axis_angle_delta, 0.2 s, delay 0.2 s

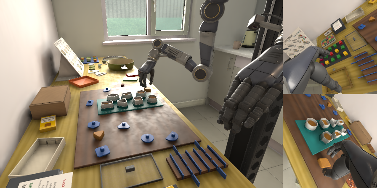R 334 -381 918, 0 0 -100, 91 41 0, 42, tips 15 18 124, 24 75 125, 6 75 125, -10 40 66, -21 39 60. L 432 286 1099, 0 0 -100, -100 0 0, 96, tips 15 12 123, 21 -106 124, 4 -106 125, -13 -107 122, -28 -104 102. Base. Camera 745 477 1278, -36 -84 -41, -92 40 -1

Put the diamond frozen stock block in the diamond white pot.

right position: 0.0 0.0 -1.2; rotation: -0.11 0.13 0.98 0.5; gripper: 3.6; thumb: 0.0 0.5 0.0; index: 0.0 -0.5 0.0; middle: 0.0 -0.3 0.0; ring: 0.0 0.0 0.0; little: 0.0 0.0 0.0
left position: 0.0 0.0 0.0
base: 0.0 0.0 0.0
